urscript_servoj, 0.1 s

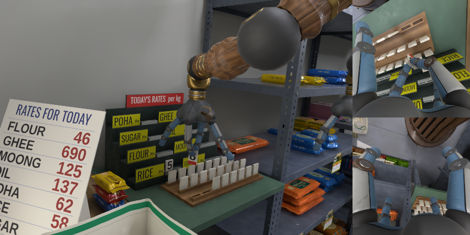R joints 26 45 -104 113 43 -97 1, 399 79 181, 0 0 -100, 0 100 0, 195, tips 0 -110 179, 109 0 179, 0 109 179, -109 0 179. L joints 97 51 -101 95 51 -84 -35, 492 595 134, 0 -1 -100, -78 62 -1, 3, tips 0 11 179, 131 0 170, 0 -11 180, -125 0 172. Torso joints 592. Base. Camera -397 847 436, 96 -20 -20, -19 -98 7
servoj([0.4452, 0.7791, -1.8231, 1.9782, 0.7541, -1.6924, 0.0159]) # right
rq_move(0) # right
set_thumb([0.000, -0.110, 0.179]) # right
set_index([0.109, 0.000, 0.179]) # right
set_middle([0.000, 0.109, 0.179]) # right
set_ring([-0.109, 0.000, 0.179]) # right
servoj([1.6943, 0.8943, -1.7580, 1.6545, 0.8845, -1.4746, -0.6123]) # left
rq_move(251) # left
set_thumb([0.000, 0.011, 0.179]) # left
set_index([0.131, 0.000, 0.170]) # left
set_middle([0.000, -0.011, 0.180]) # left
set_ring([-0.125, 0.000, 0.172]) # left
set_torso([0.592])
set_base([0.000, 0.000, 0.0000])

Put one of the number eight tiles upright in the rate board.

servoj([1.6641, 0.8253, -1.6680, 1.6146, 0.8195, -1.5239, -0.3086]) # left
rq_move(255) # left
set_thumb([0.000, 0.007, 0.176]) # left
set_index([0.135, 0.000, 0.167]) # left
set_middle([0.000, -0.004, 0.176]) # left
set_ring([-0.126, 0.000, 0.172]) # left
